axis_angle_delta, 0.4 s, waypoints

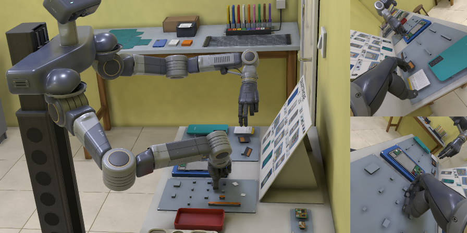R 513 -139 -1, -1 2 -100, -12 99 2, 11, tips 17 28 106, 18 65 107, 6 43 74, -10 40 66, -21 39 60. L 591 258 58, 0 -3 -100, 5 100 -3, 65, tips 15 -7 124, 24 -87 126, 6 -87 125, -10 -41 66, -22 -39 60. Base. Camera 700 -1602 895, -19 90 -40, 98 17 -8

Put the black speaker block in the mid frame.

right position: 0.0 0.0 0.0; gripper: 0.4; thumb: 0.0 0.5 0.0; index: 0.0 -0.4 0.0; middle: 0.0 0.0 0.0; little: 0.0 0.0 0.0
left position: 0.0 0.0 0.0; rotation: 0.88 -0.46 0.15 0.5; gripper: 6.6; thumb: 0.0 0.0 0.0; middle: 0.0 0.0 0.0; ring: 0.0 0.0 0.0; little: 0.0 0.0 0.0
base: 0.0 0.0 0.0
